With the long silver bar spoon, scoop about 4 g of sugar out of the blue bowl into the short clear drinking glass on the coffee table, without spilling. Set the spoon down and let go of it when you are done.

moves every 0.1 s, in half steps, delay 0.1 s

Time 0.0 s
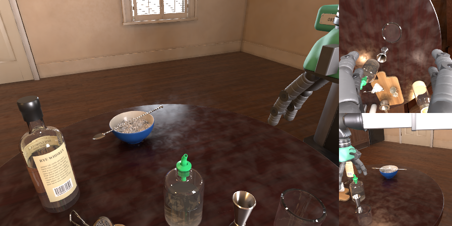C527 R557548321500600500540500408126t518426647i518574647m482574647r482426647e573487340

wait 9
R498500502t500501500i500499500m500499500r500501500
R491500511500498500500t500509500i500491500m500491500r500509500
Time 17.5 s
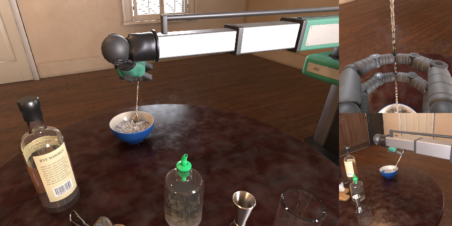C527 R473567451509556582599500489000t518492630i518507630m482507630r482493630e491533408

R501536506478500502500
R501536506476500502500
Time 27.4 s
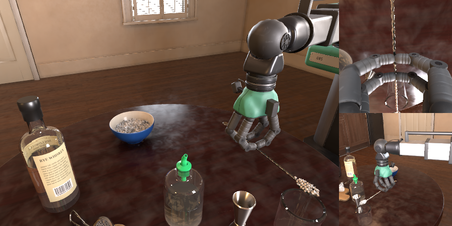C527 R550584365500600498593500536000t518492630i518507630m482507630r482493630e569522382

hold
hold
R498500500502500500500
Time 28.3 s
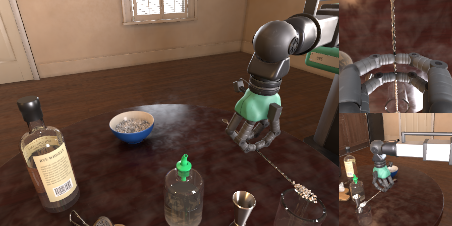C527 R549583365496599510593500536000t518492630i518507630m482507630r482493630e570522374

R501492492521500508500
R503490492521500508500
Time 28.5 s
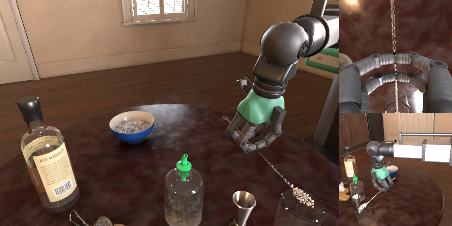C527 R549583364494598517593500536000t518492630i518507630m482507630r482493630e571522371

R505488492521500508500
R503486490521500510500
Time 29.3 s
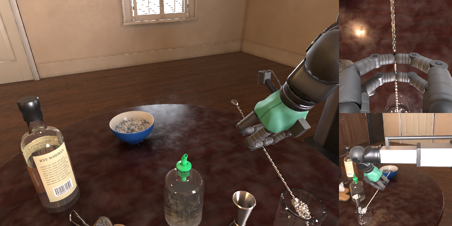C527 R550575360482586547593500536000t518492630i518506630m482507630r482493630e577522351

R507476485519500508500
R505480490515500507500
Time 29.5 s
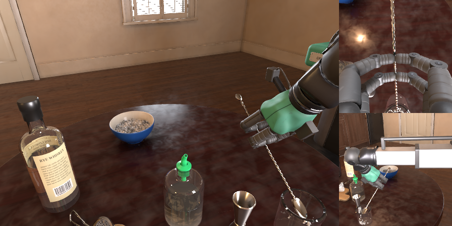C527 R551572359480582554593499536000t518492630i518506630m482507630r482493630e579522345

R503488492510500503500
R502494496
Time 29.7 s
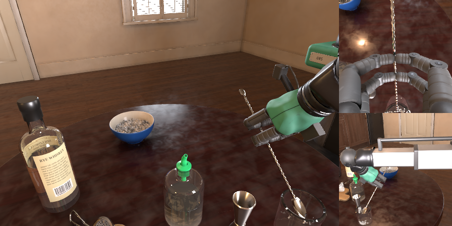C527 R552570358477578559593500536000t518492630i518506630m482507630r482493630e581522342

hold
hold
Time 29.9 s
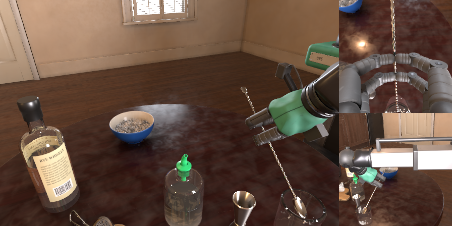C527 R552569357477576560593499536000t518492630i518506630m482507630r482493630e581522340

hold
hold
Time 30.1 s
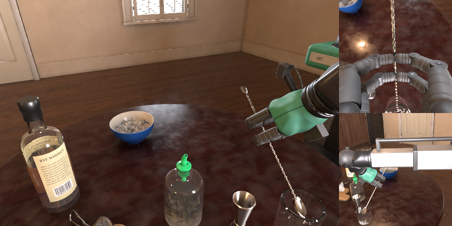C527 R552569357477576561593499536000t518492630i518506630m482507630r482493630e581522340

R498506504496500498500
R495514510490500497500
R493524517481500494500
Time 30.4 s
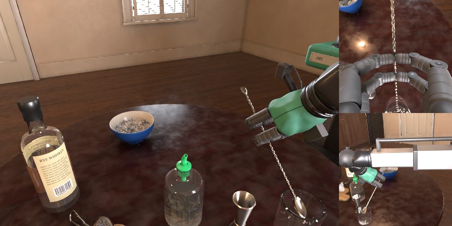C527 R552570358478577560593499536000t518492630i518506630m482507630r482493630e580522341

R492532521473500490500
R492534521469500489500
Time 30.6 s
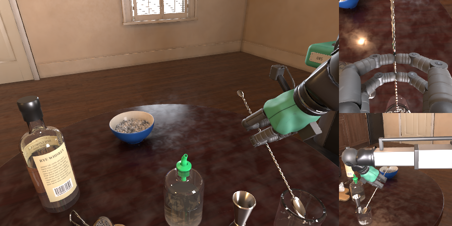C527 R551572359479581554593500536000t518492630i518506630m482507630r482493630e579522345

R492532521469498487500
R492528519469498487500
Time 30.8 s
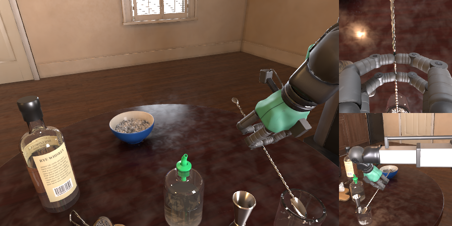C527 R550576361483588545593500536000t518492630i518506630m482507630r482493630e577522353

R493524517467500487500
R495520512467500487500
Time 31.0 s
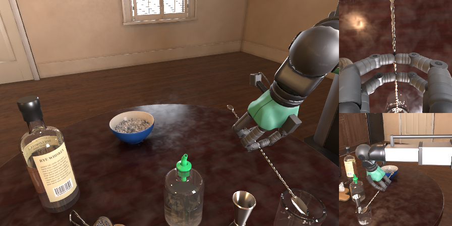C527 R549579363487593534593500537000t518492630i518506630m482507630r482493630e574522361

R495516512469502487500
R492510519469504489500
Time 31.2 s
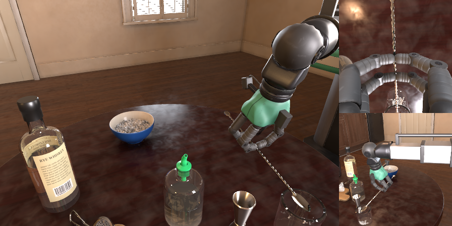C527 R549582364492597522593500537000t518492630i518506630m482507630r482493630e572522368

R485506529471506491500
R469502553479512494500
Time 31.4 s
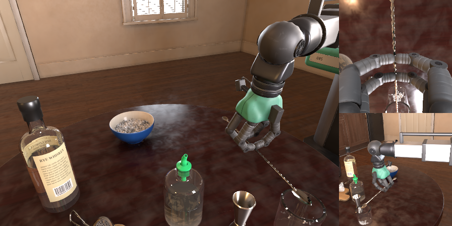C527 R548583366496599510594500535000t518492630i518507630m482507630r482493630e569522376

R455500576490518497500
R445500585496522498500
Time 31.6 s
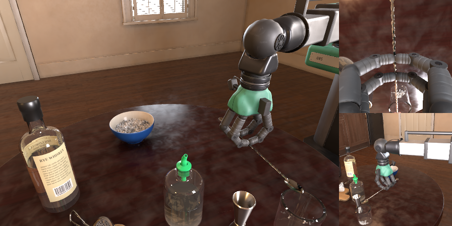C527 R545584371499600502595500531000t518492630i518507630m482507630r482493630e566522385

R441500584500524500500
R439500580500524500500
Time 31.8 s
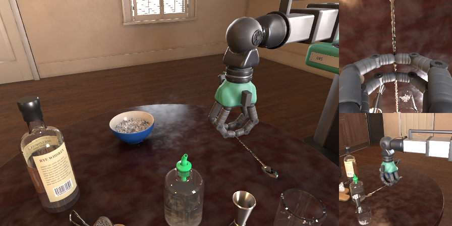C527 R540584381500600500597500523000t518492630i518507630m482507630r482493630e561522394

R434500576500524500500
R430500572502526502500
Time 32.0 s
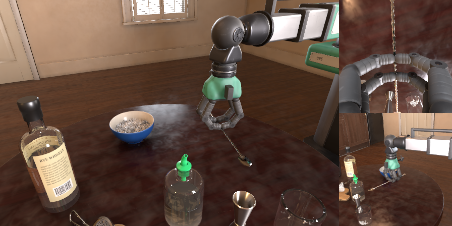C527 R533584390500600499599500514000t518492630i518507630m482507630r482493630e555522402

R428500569502526502500
R425500563500526500500
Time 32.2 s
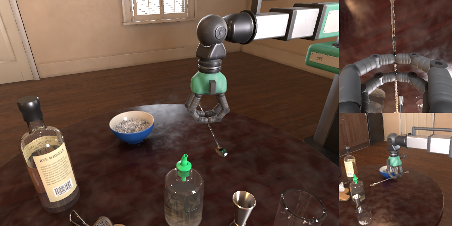C527 R525584398500600500600500504000t518492630i518507630m482507630r482493630e548522409

R423500557500524500500
R422500551502524500500
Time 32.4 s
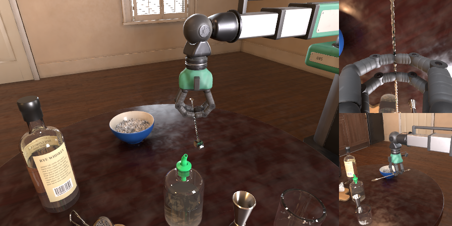C527 R517584405500600499600500494000t518492630i518507630m482507630r482493630e541522415

R420500547502526502500
R415500542500526502500
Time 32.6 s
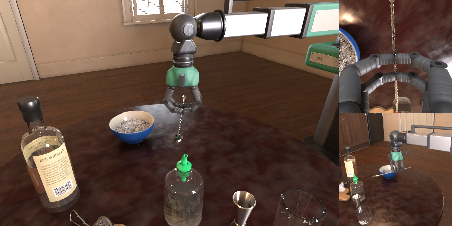C527 R509584411500600500599500485000t518492630i518507630m482507630r482493630e533522419

R415500536500524500500
R412500530500524500500
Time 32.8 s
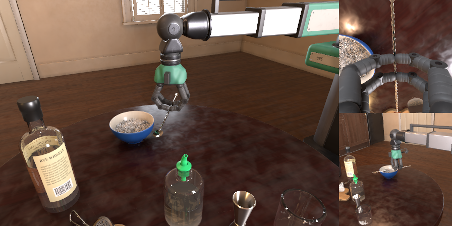C527 R500584416499600500597501475000t518492630i518507630m482507630r482493630e524522423

R412500524500524500500
R417500519500520500500
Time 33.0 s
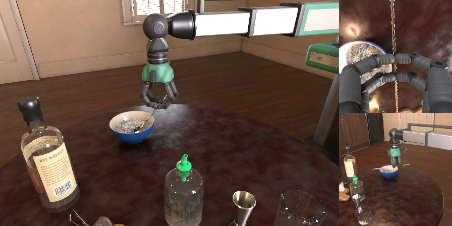C527 R490584420500600500594500466000t518492630i518507630m482507630r482493630e514522426

R429500514500516502500
R451500508500512502500
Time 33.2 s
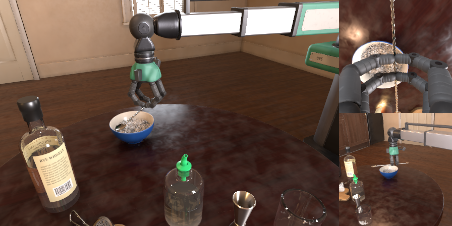C527 R481584422500600500591500459000t518492630i518507630m482507630r482493630e505522428

R470500505502508500500
R488500501
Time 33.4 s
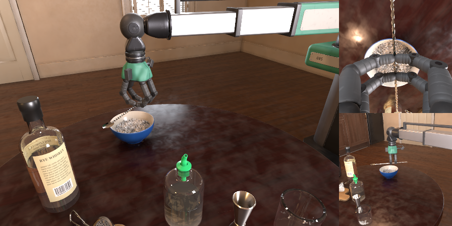C527 R475584423499600500589500454000t518492630i518507630m482507630r482493630e499522429

hold
R500500500
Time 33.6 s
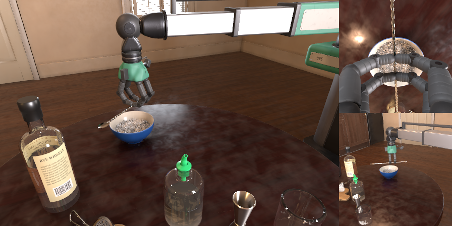C527 R473584424500600501588500453000t518492630i518507630m482507630r482493630e497522429

hold
hold
hold
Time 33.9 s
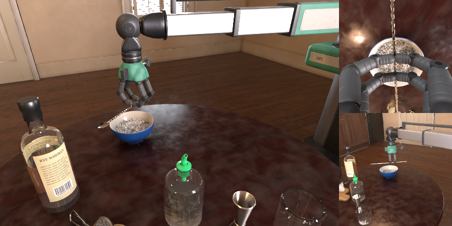C527 R473584424500600501588500453000t518492630i518507630m482507630r482493630e498522429

R500504498
R500518498e502518500
R500536500e502534502
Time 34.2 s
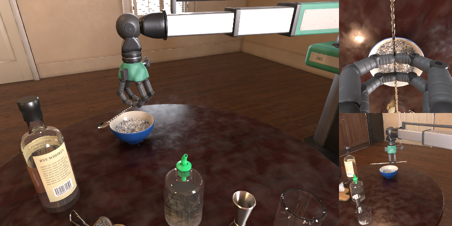C527 R473584424500600501588501453000t518492630i518507630m482507630r482493630e498522429

R500546500e502544502
R500548500e502544502
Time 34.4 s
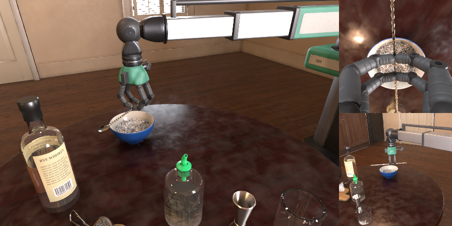C527 R473588424500600501588501453000t518492630i518507630m482507630r482493630e498526429

R500544500e502544502
R500532500e502532502
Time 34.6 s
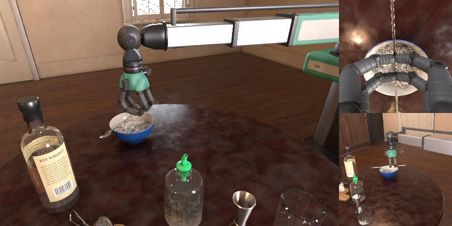C527 R473593424500600501588500453000t518492630i518507630m482507630r482493630e498531429

hold
Rt500504499i500489493m500488493r500512493
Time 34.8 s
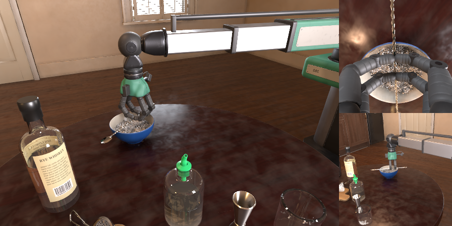C527 R473597424500600501588501453000t518492629i518506630m482507629r482493629e498535429

Rt500502501i500493496m500492496r500509496
Rt500500501i500496498m500495498r500505498
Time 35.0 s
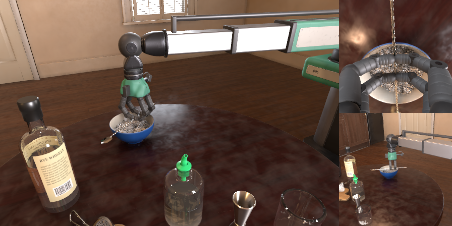C527 R473597424500600501588501453000t518492629i518506629m482507629r482493629e498535429

hold
hold
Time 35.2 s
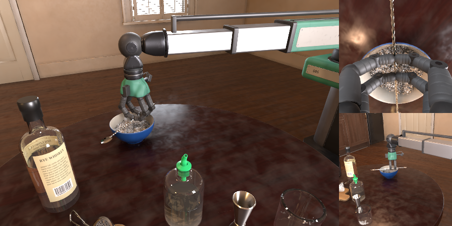C527 R473597424500600501588501453000t518492629i518506630m482507629r482493630e498535429

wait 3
Ri500497498m500496498r500505498
Ri500499499m500498499r500502499
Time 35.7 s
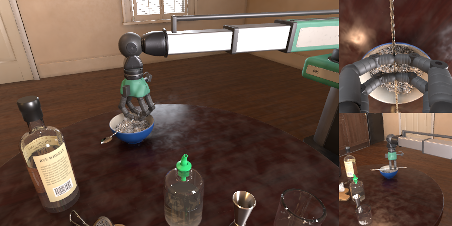C527 R473597424500600501588501453000t518491629i518506629m482507629r482492629e498535429

Rt500499500i500501500m500501500r500499500
Rt500498500i500502500m500502500r500498500
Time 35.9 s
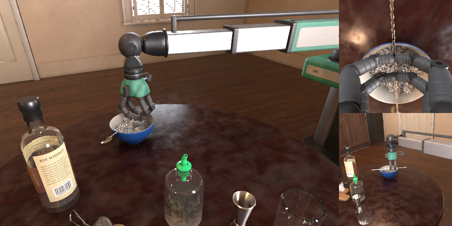C527 R473597424500600501588501453000t518491629i518507629m482507629r482492629e498535429

Rt500496500i500503500m500503500r500496500
Rt500495501i500504501m500504501r500495501
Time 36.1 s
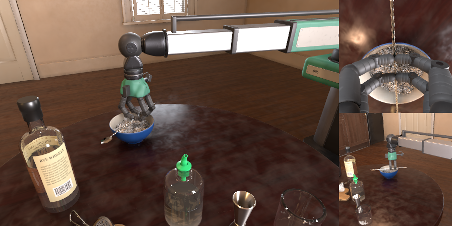C527 R473597424500600501588501453001t518490629i518507629m482508629r482491629e498535429

Rt500492501i500511501m500511501r500491501
Rm500509501
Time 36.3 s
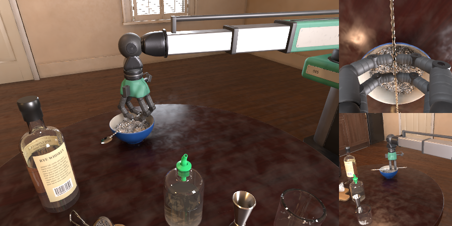C527 R473597424500600501588501453006t518488630i518509629m482510629r482489629e498535429

hold
hold
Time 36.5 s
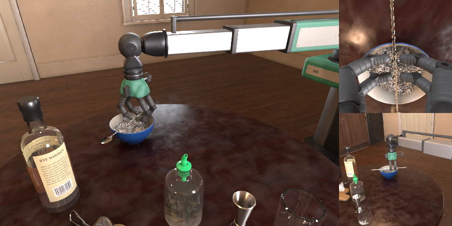C527 R473597424500600501588500453017t518483630i518516630m482516630r482484630e498535429

Rt500499500
Rm500501500r500499500
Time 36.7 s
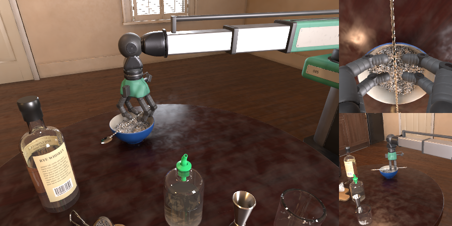C527 R473597424500600501588500453022t518481630i518519630m482519630r482481630e498535429

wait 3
R500496500
R500486500e500486500
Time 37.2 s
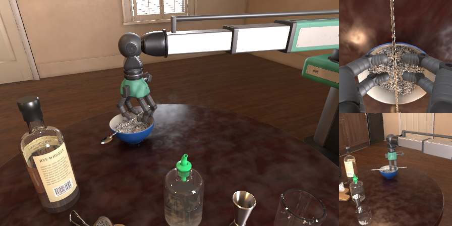C527 R473597424500600501588500453022t518481630i518519630m482519630r482481630e498535429

R500472500e500472500
R500458500e500462500
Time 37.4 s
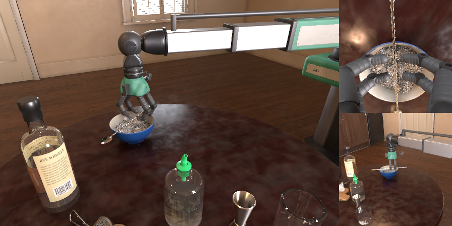C527 R473595424500600501588501453022t518481630i518519630m482519630r482481630e498534429

R500446500e500456500
R500442500e500456500
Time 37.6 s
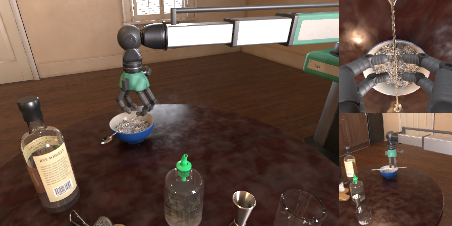C527 R473590424500600501588501453022t518481630i518519630m482519630r482481630e498530429

R500442500e500456500
R500444500e500456500
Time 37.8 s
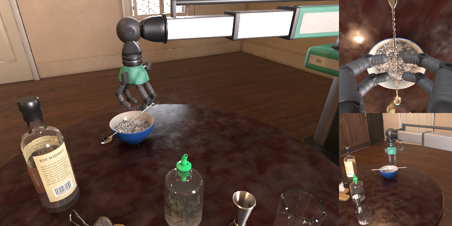C527 R473585424500600501588501453022t518481630i518519630m482519630r482481630e498525429

R500444500e500456500
R500444500e500456500
